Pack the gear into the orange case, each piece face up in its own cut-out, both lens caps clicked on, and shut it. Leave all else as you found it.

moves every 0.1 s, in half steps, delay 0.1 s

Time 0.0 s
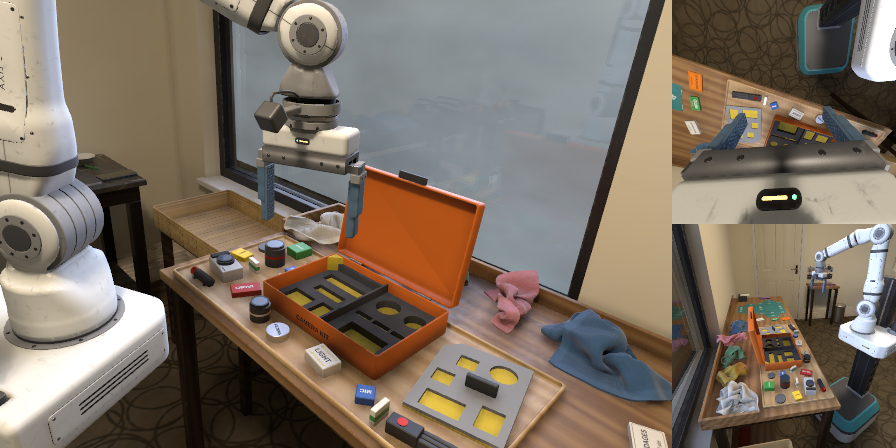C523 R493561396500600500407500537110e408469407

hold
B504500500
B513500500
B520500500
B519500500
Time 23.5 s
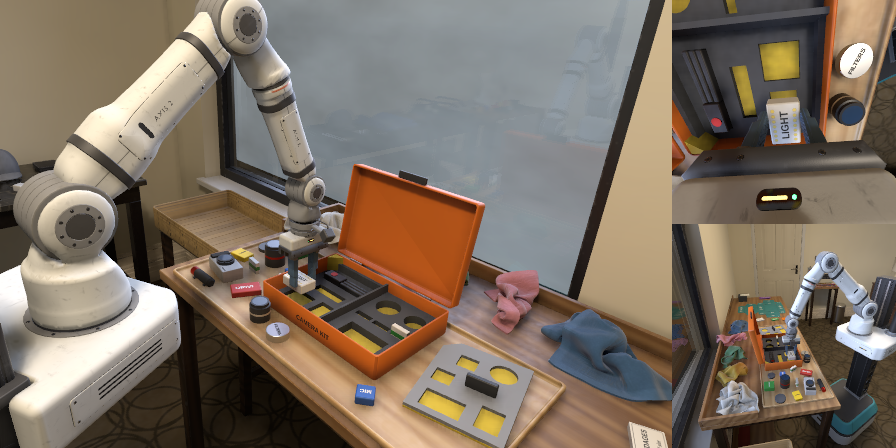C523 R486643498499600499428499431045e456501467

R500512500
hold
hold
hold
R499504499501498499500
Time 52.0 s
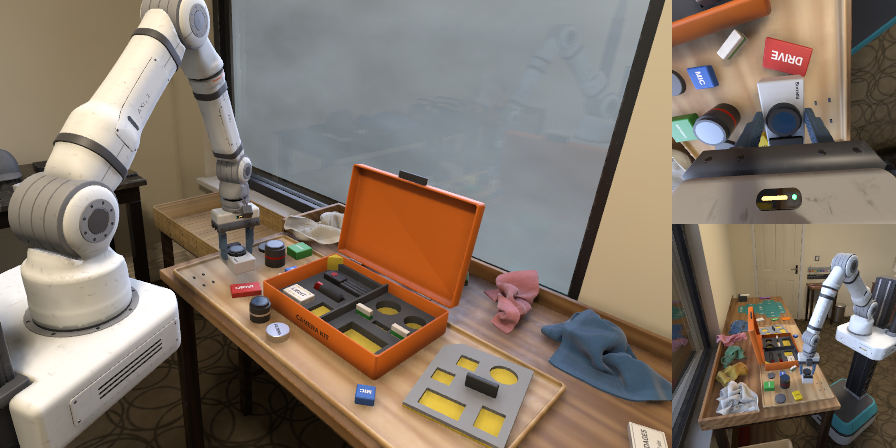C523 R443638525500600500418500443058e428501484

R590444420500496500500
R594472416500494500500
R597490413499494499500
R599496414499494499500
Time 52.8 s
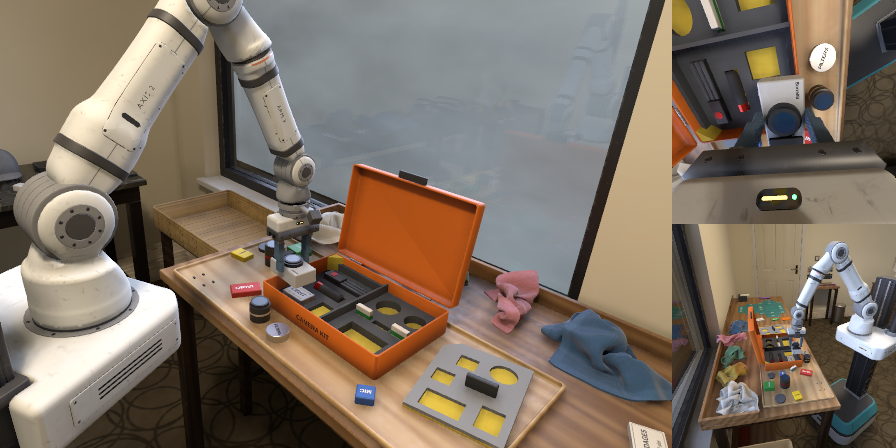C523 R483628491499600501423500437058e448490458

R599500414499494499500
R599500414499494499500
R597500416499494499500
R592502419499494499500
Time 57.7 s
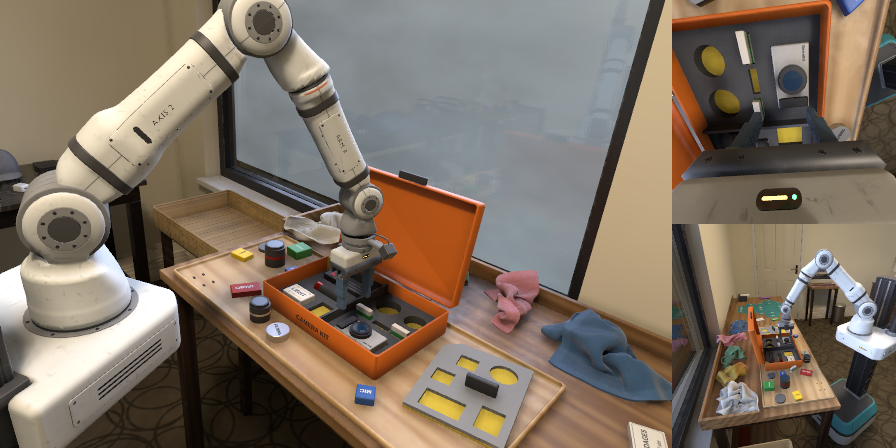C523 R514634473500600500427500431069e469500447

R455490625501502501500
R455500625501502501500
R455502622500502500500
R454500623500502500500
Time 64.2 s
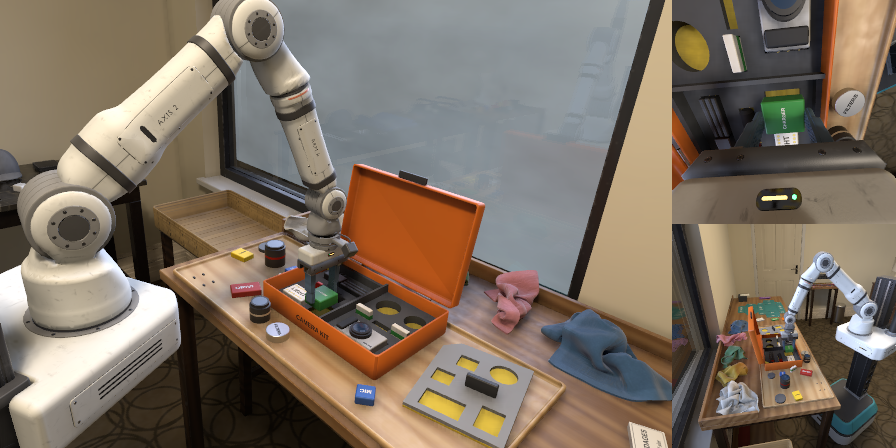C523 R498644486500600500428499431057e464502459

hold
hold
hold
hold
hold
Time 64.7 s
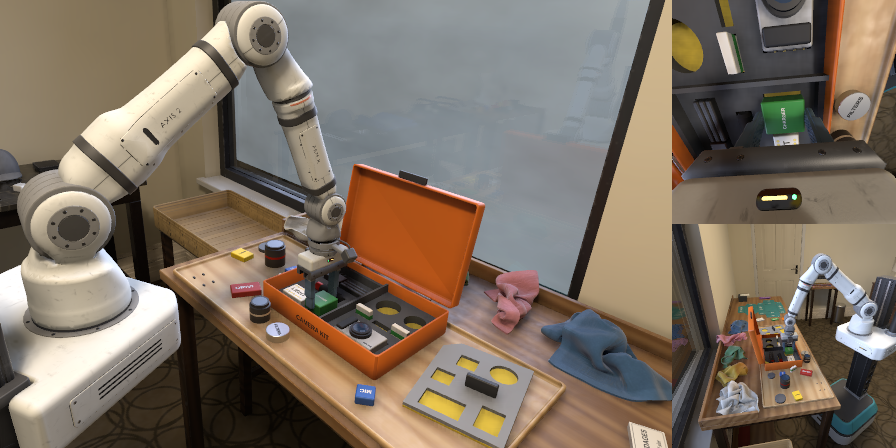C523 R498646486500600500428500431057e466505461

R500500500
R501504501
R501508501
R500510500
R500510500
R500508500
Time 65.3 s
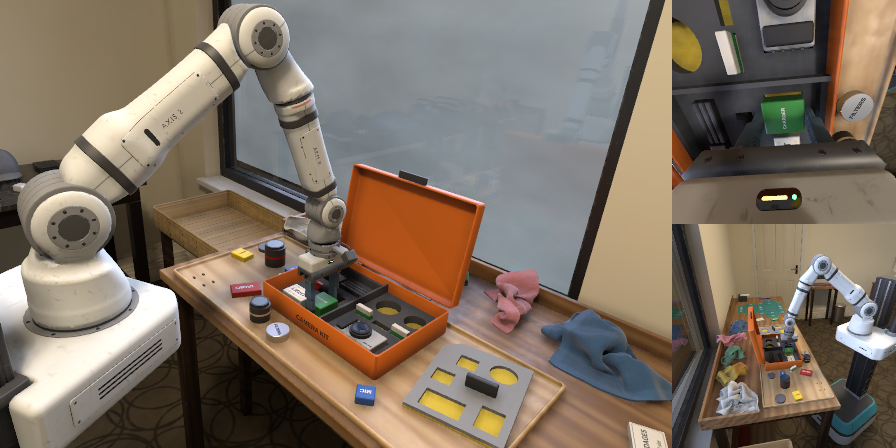C523 R498648486500600500428500431057e466506461

R499508499
R499510499
R500510500
R500508500
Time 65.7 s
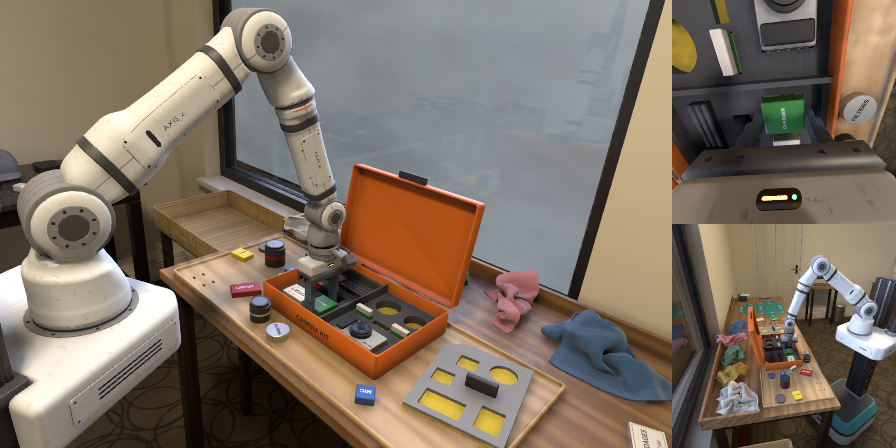C523 R498650486500600500428500431057e467507462

R500508500
hold
R500502500
hold
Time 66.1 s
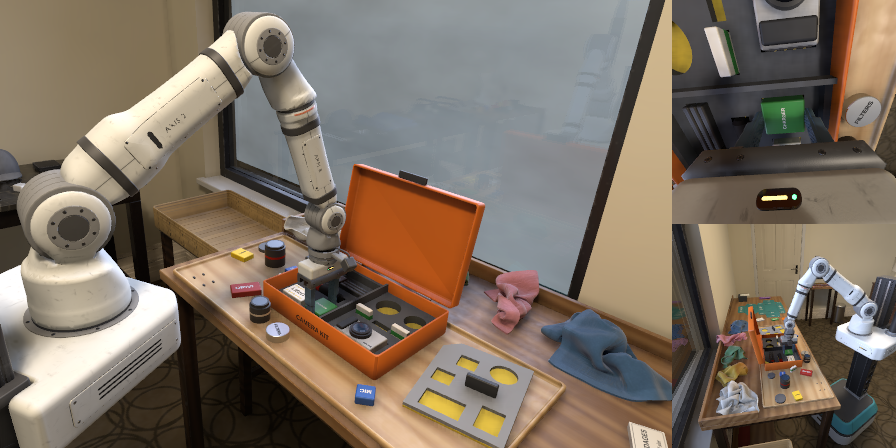C523 R498652486500600500428500431057e468509463

hold
R499500499500498500510
R499500499500498500507
hold
R500500500
hold
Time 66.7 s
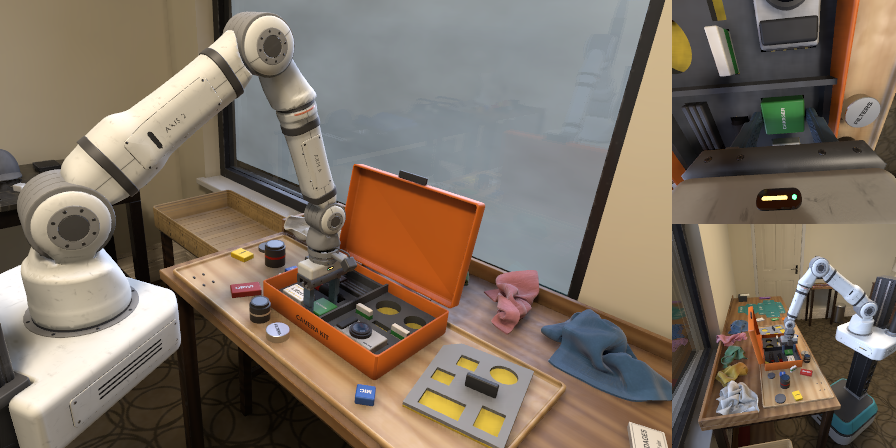C523 R498652486500600500428500430067e468509463

hold
R500500500
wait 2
R499486501
R496468507
R484438532500502500500
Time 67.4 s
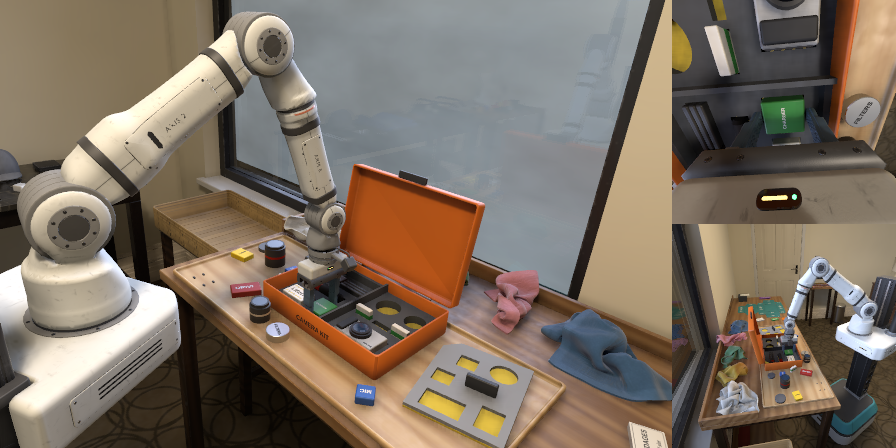C523 R498651486500600500428500430064e468508462

R470418562
R456432595500504500500
R445460615500504500508
R441484625500504500500
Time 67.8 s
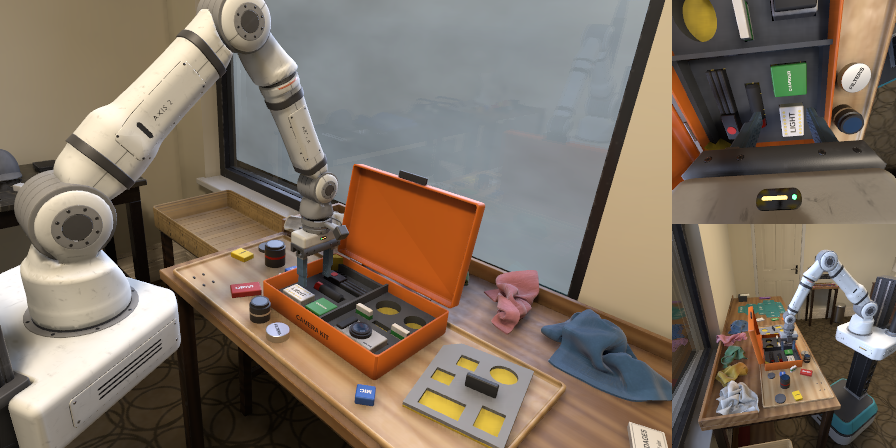C523 R492637498500600500427500432064e457500464

R438494628501504501500
R438500628501506501500
R440502627
R440500627501504501500
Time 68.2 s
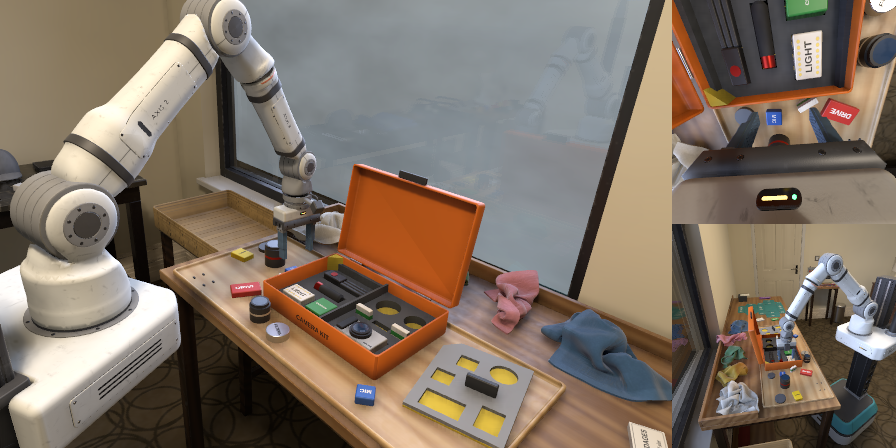C523 R479634525500600500425500434072e447504477

R438500628501506501500
R438500628
R441502625500504500500
R448506612501504499500
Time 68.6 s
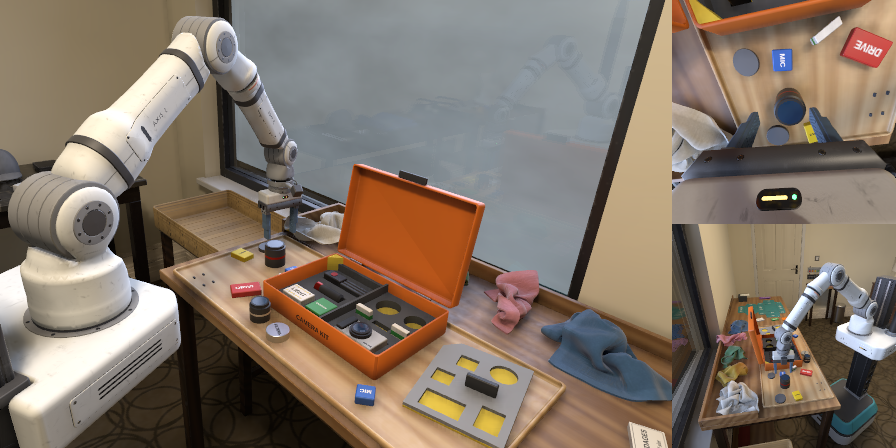C523 R465634553500600499423499437072e438513491

R457516591503504500500
R474540555
R490562526
R499556507
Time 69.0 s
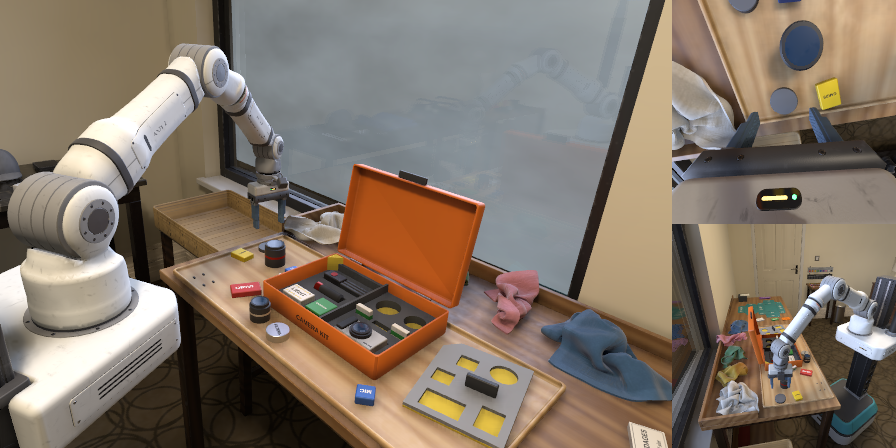C523 R456639572500600500421500439072e433526501

R499536501
R499516499
hold
R501500499
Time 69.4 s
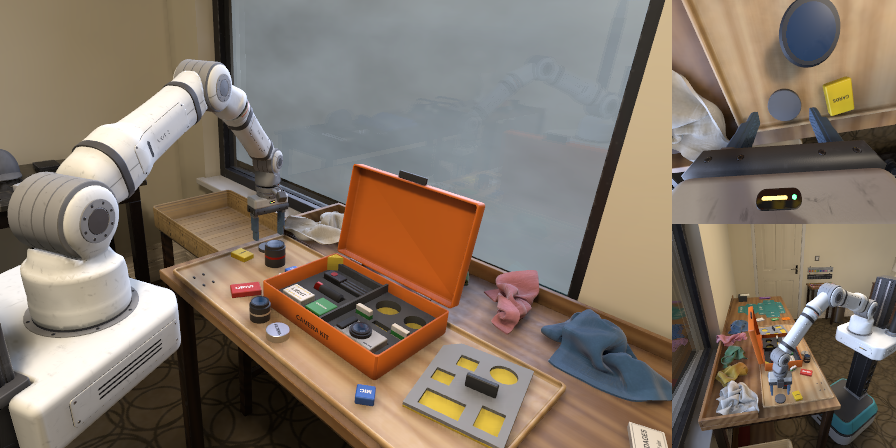C523 R455647573500600500421500439072e434532503

hold
hold
hold
R500506500
R500514500
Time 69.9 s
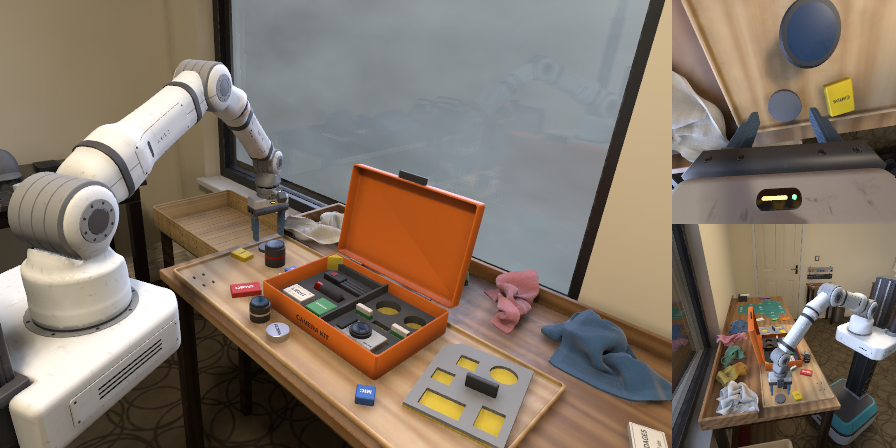C523 R456648573500600500421500439072e434532503

R500528500
R500538500
R499534499
R500520500500500500460
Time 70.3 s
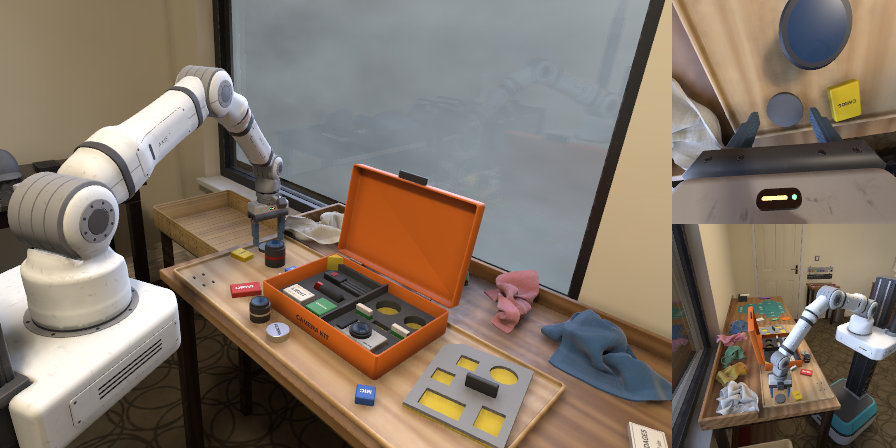C523 R456653573500600500421500439072e434536505

R500508500500500500460
R500502500500500500460
R500500500500502500460
R500500500500500500460
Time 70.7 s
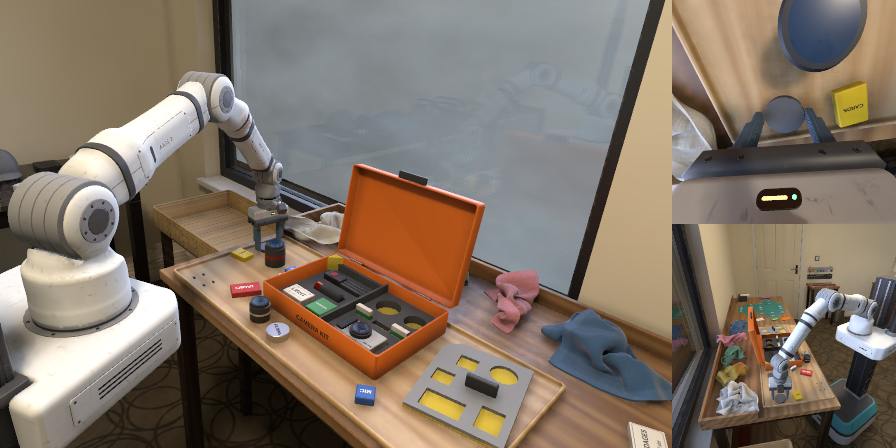C523 R456656573500600500421500439058e434538505

R500500500500500500490
R499500499500500500490
R499500499500500500490
hold
hold
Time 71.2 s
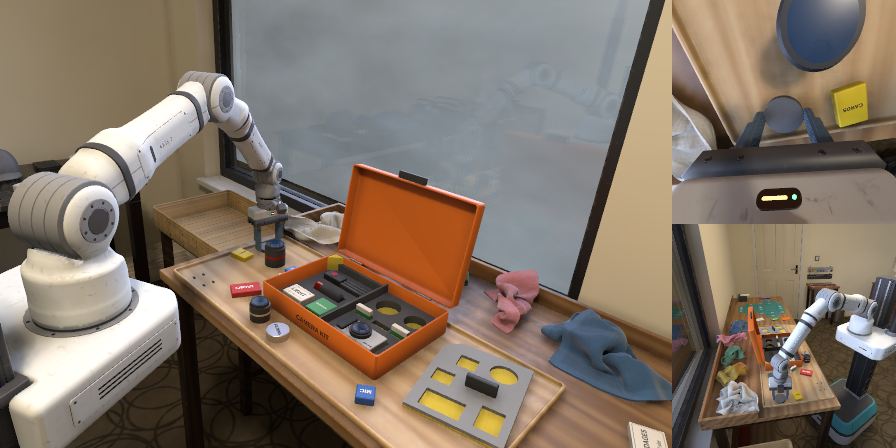C523 R455656573500600500421500439057e434538505

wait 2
R500486500
R501466499
R503434494
R505410483
R515402454
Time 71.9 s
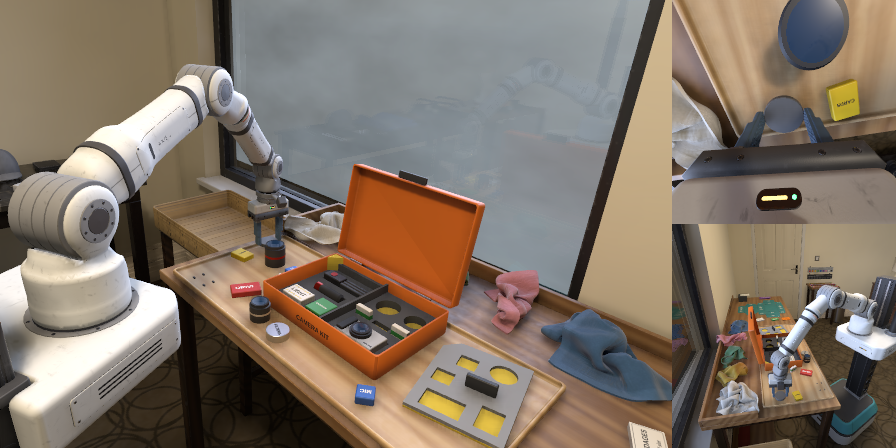C523 R456649572500600500421500439057e434532503

R525412423
R533444405
R530478408
R520510437
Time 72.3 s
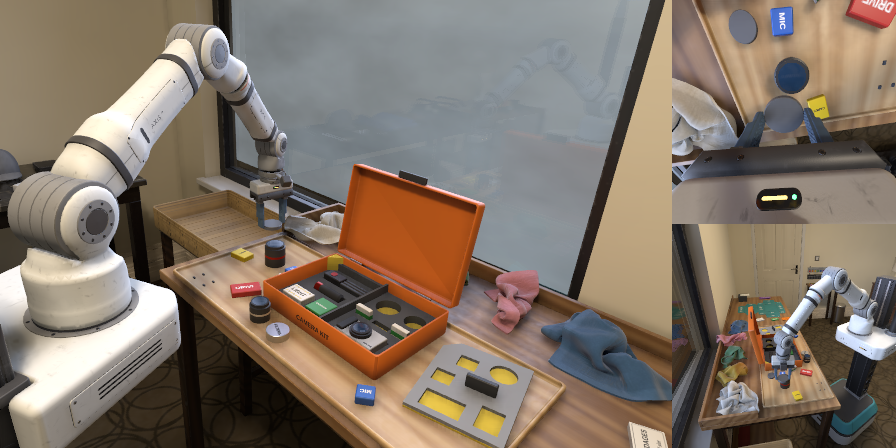C523 R460631558500600501421500439057e435513492

R510526468
R503532491
R501526499
R500514500
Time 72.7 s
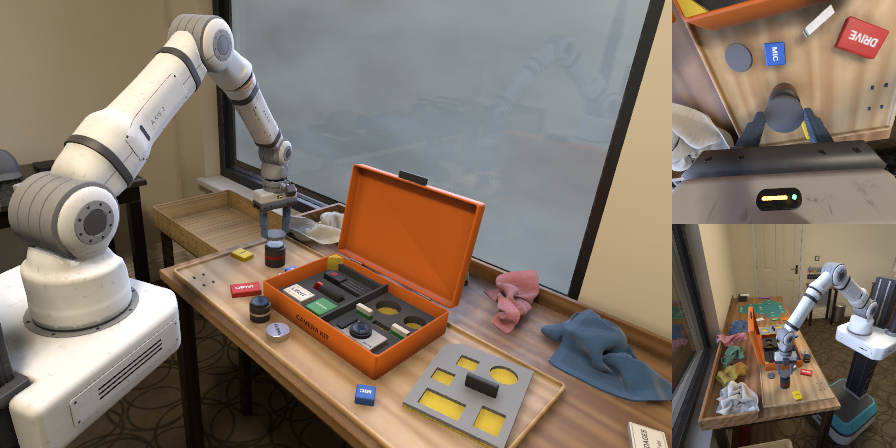C523 R463635550500600500421500439057e438511490

R500504500
hold
hold
R500502500
R499504499
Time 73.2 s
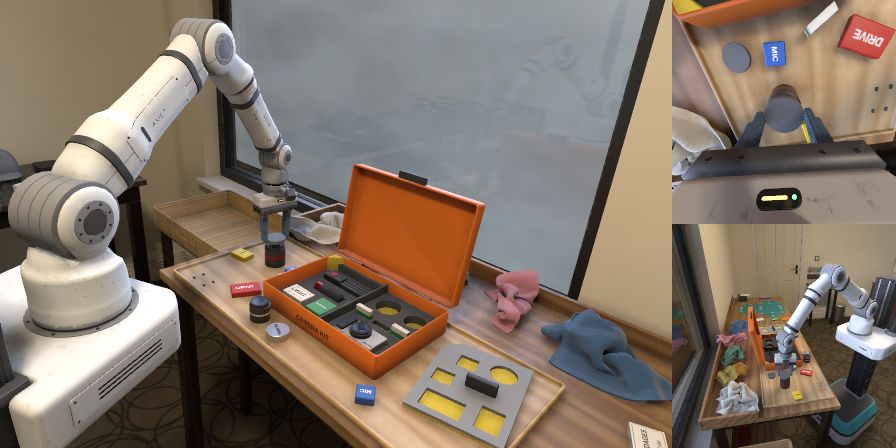C523 R463637550500600500421500439057e438513490

R497508500
R499510501
R500510500
R501508499
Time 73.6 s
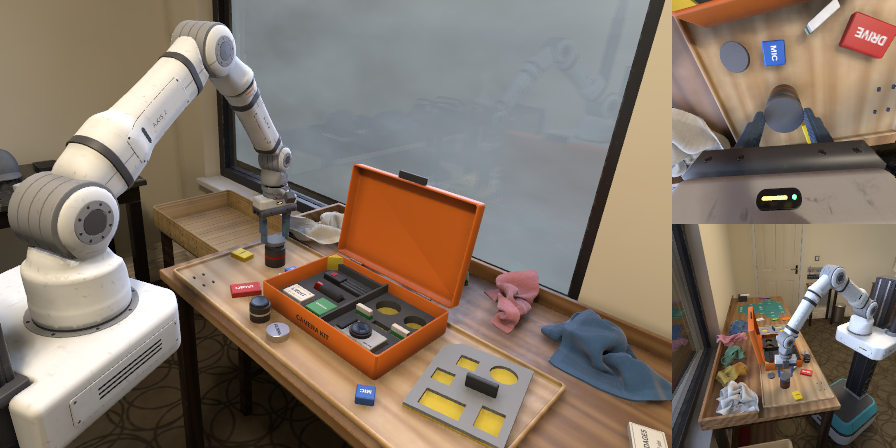C523 R463639550500600500421500439057e438514491

R501508499
R500508500
R500506500
hold
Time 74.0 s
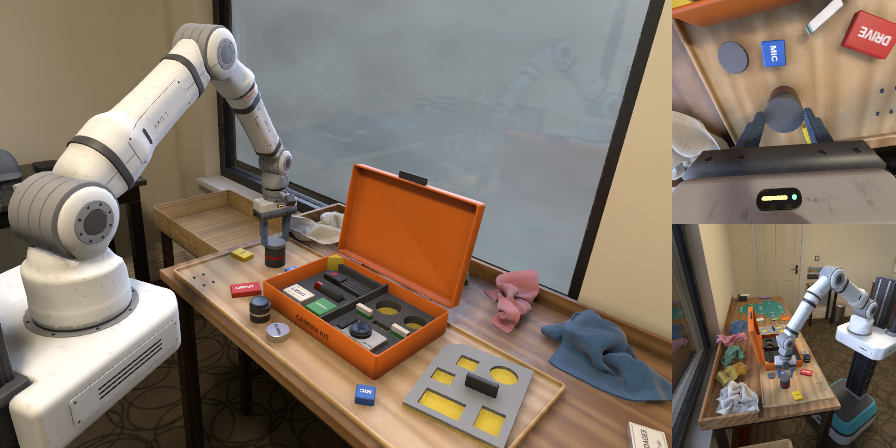C523 R463641550500600500421500439057e439515492

R500500500
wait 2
R500506500
R500512500
R500516500
R500522500
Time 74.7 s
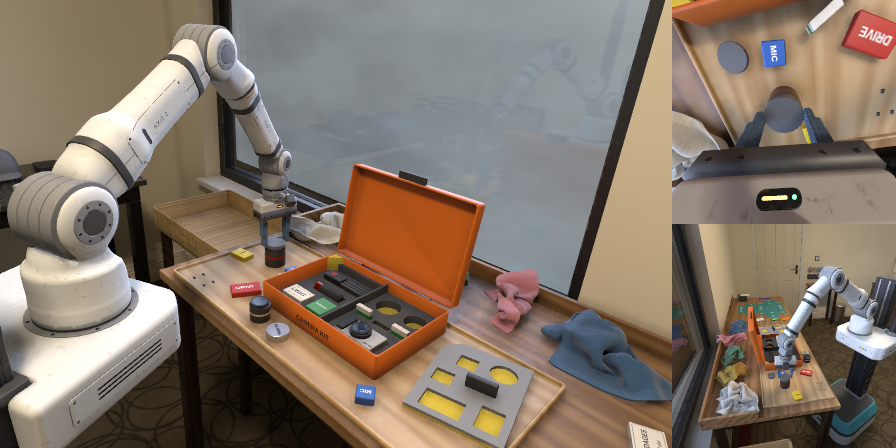C523 R463641550500600500421500439057e439515492

R499528499
R499532499
hold
hold
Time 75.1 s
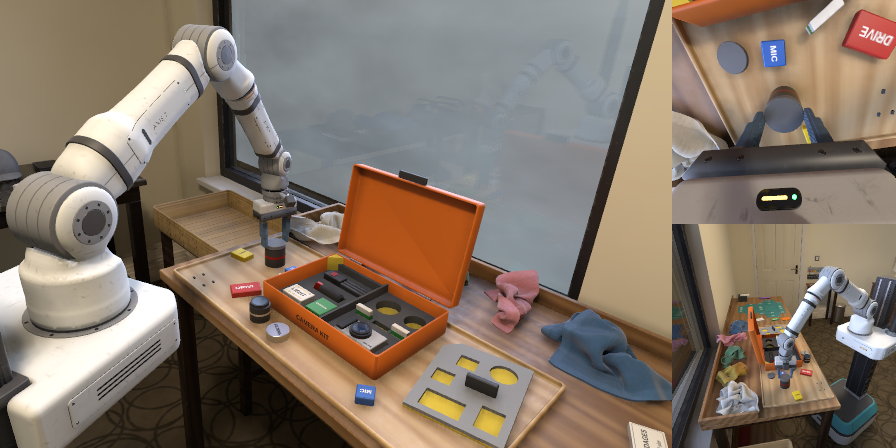C523 R463641550500600500421500439057e439516492

R500516500
R500504500500500500511
R500502500
hold
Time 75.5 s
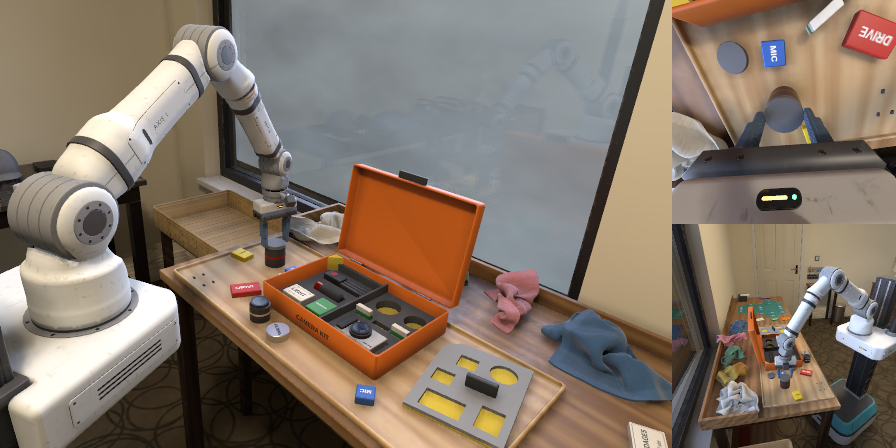C523 R463641550500600500421500439057e439515492

R500498500
R500498500
R500508500
R500520500
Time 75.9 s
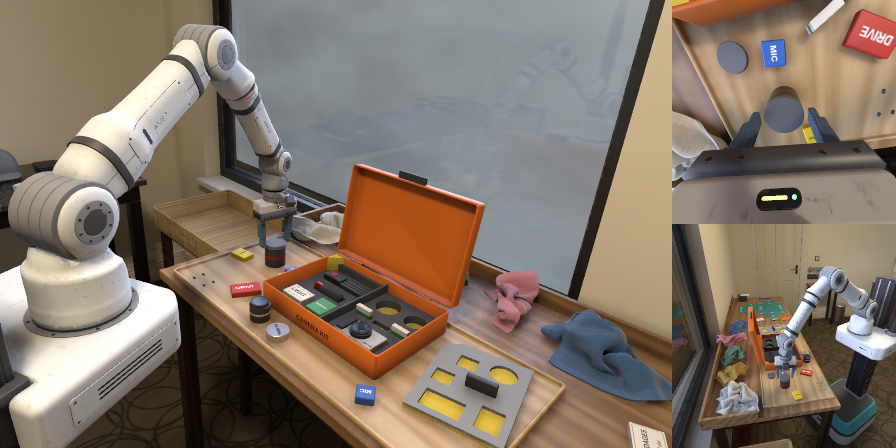C523 R463642550500600500421500439068e439515492

R500526500
R500524500499500499460
R499514499500500500460
R499504499500500500460
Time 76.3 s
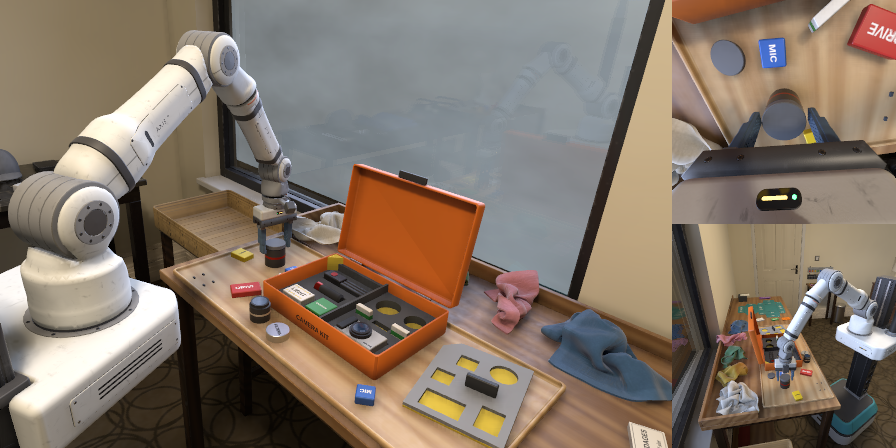C523 R463646550500600500421500439068e439518494

R501500499500500500460
R500500500500500500490
R500500500500500500490
R500500500500500500490
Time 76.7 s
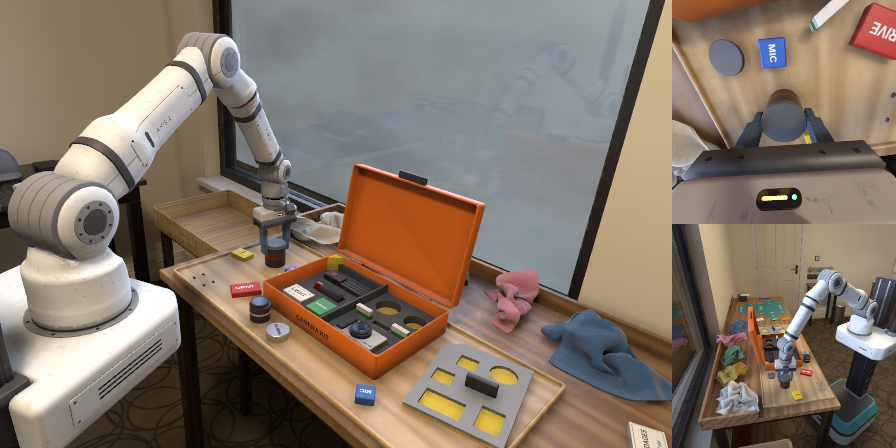C523 R463647550500600500421500439057e440519494

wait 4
R501486499
R505468494
R525436479500502500500
R549412458500504500500
R578418436500506500500
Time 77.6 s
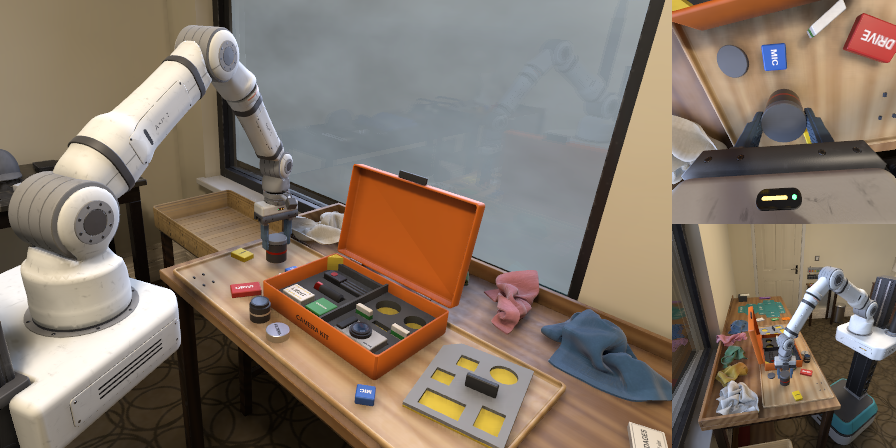C523 R465641548500600500421500439057e440514491

R597442418500506500500
R606472412500506500500
R608490410500506500500
R608498410499506499500
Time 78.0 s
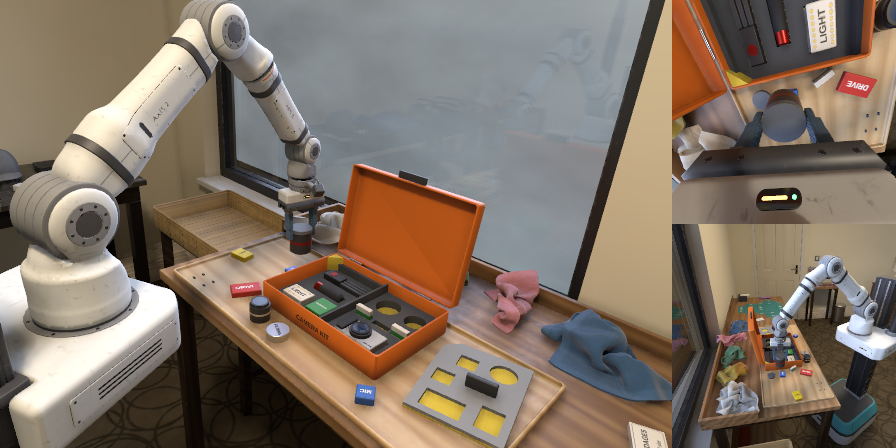C523 R485628532500600500418500443057e448504478

R610498411499506499500
R610500411499506499500
R608500410500506500500
R608498410500506500500
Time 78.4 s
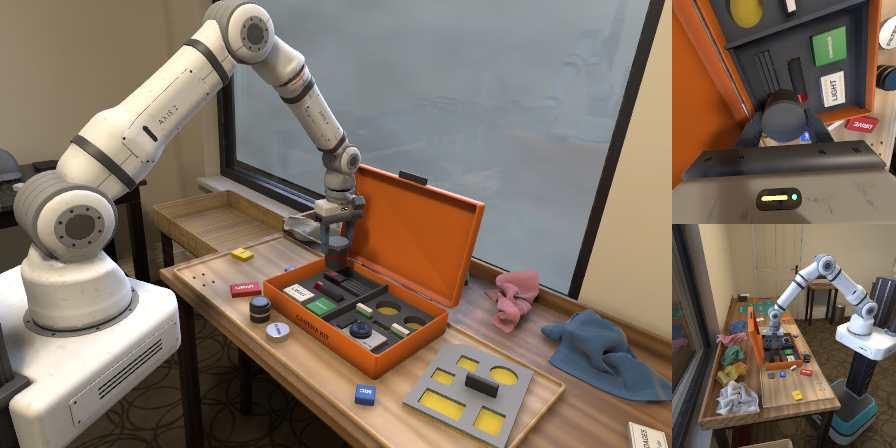C523 R508628513500600500416500446057e461505467

R606498412499506499500
R593500423499506499500
R577504438
R547522461500504500500
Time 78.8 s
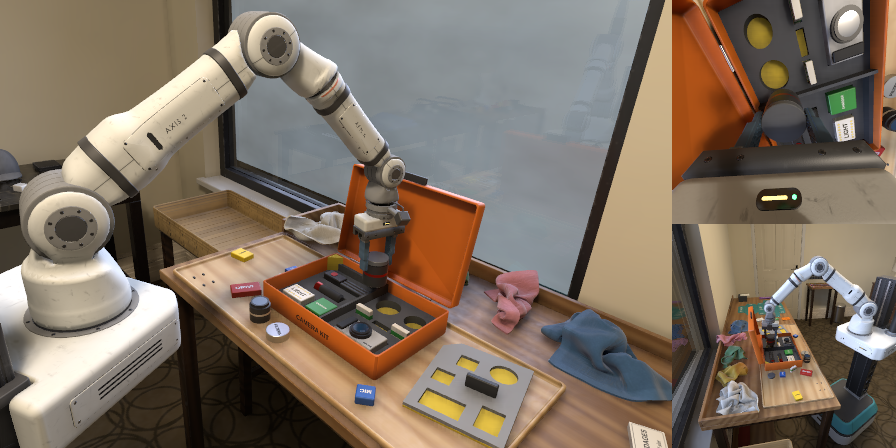C523 R531628495500600500413500450057e472509457

R521540484
R506544497
R503532500
R499516499
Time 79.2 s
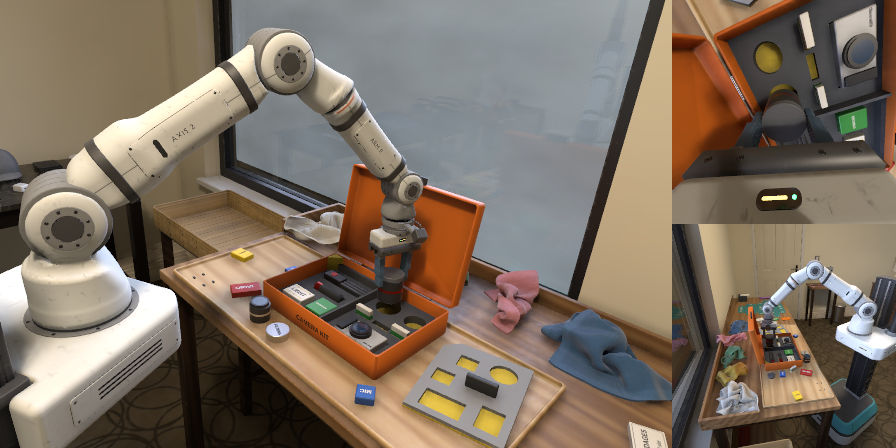C523 R537635490499600500412499452057e478515456

hold
hold
hold
hold
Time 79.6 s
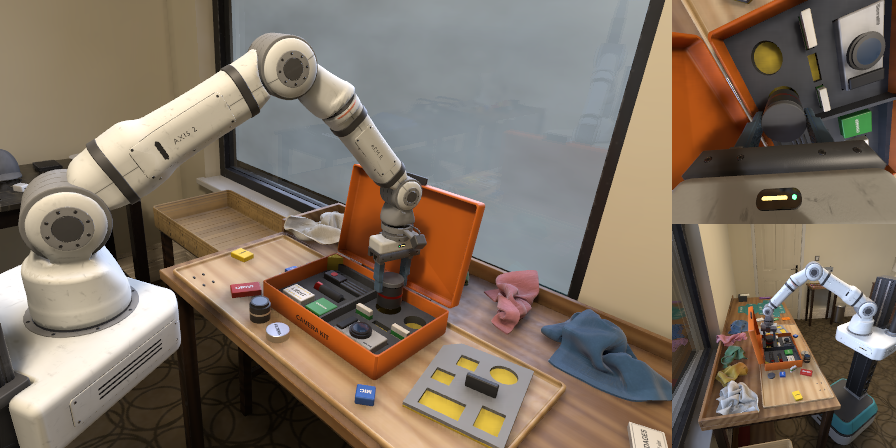C523 R537637490500600500412499452057e478516456

R500502500
R500506500500500497500
R500510500
R500510500
R500508500
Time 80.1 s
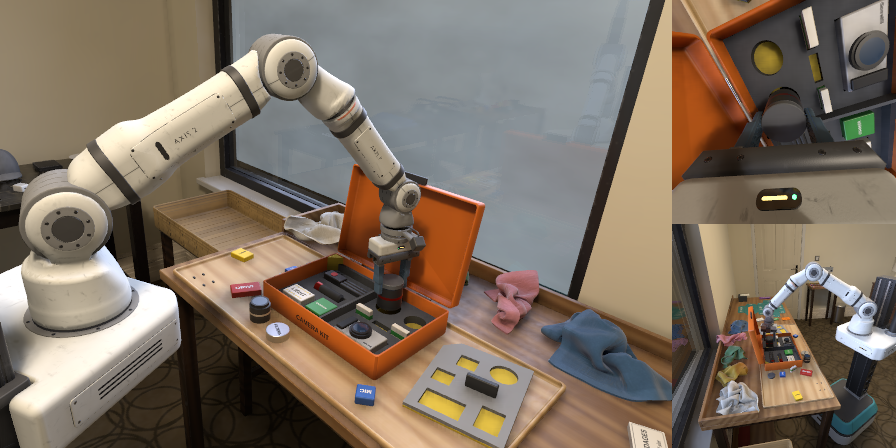C523 R537639490501600500412500452057e479517456

R500508500
R500508500
R500508500
R500508500
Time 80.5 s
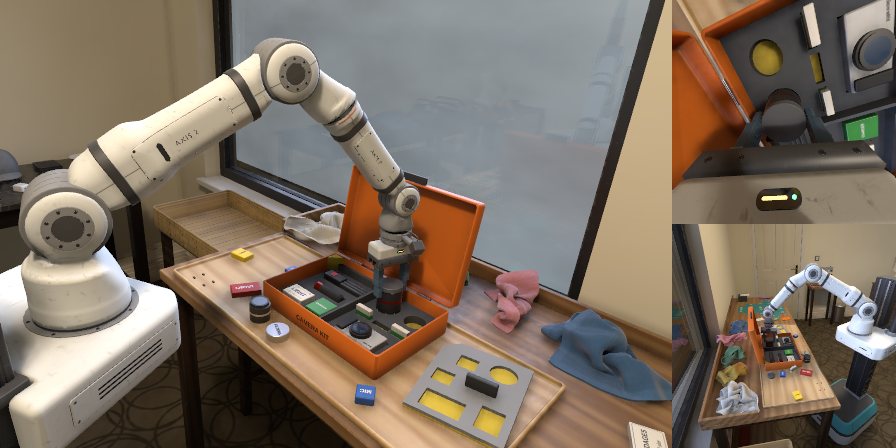C523 R537641490501600500412500452057e479518457

R499508499
R499508499
R499508499
R500508500
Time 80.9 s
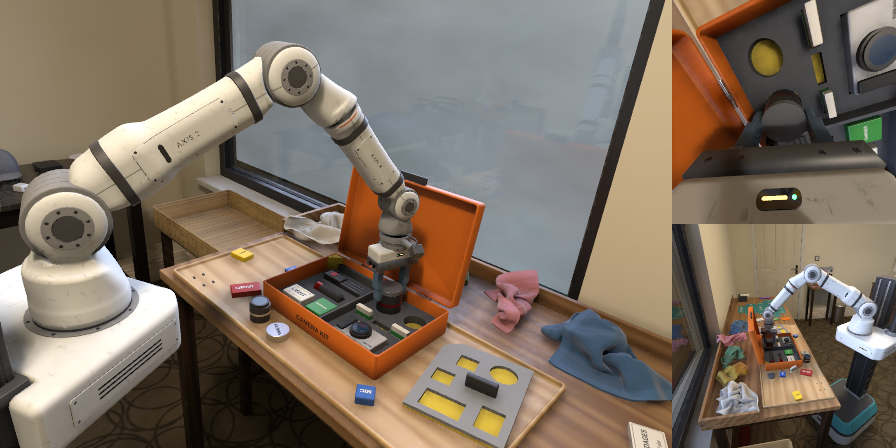C523 R537643490501600500412500452057e480520457

R500508500
hold
hold
hold
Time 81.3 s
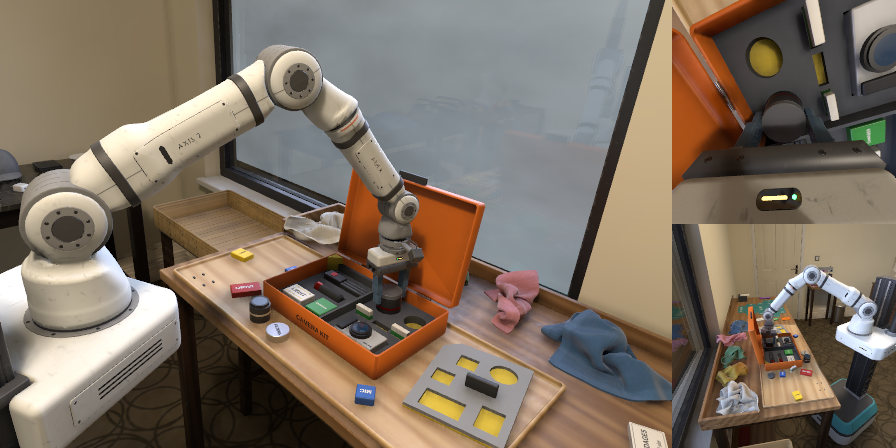C523 R537645490501600500412500452057e481521457

R500500500500498500510
R500500500500498500507
hold
hold
hold
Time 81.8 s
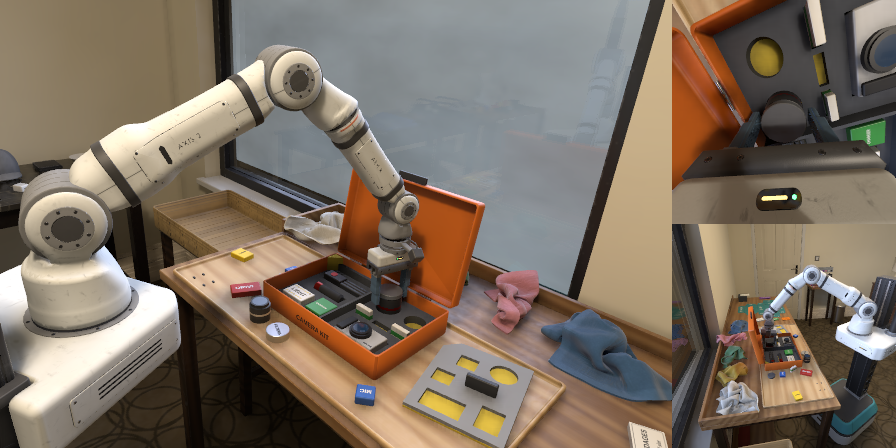C523 R537645490501600500413500451065e481521458

hold
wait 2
R500486500500500500510
R501468499500502500500
R507444487500508500500
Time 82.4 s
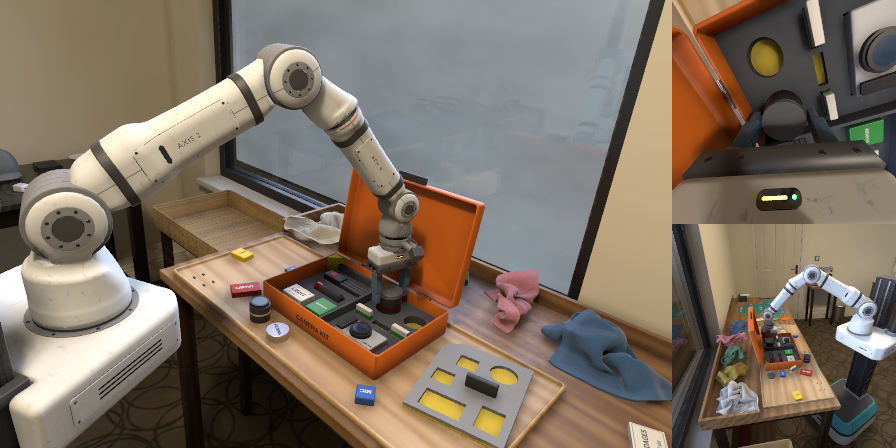C523 R537643490501600500413501451066e480520457

R516432471500514500500
R536448441500530500500
R552474412500546500500
R567494390500554503500
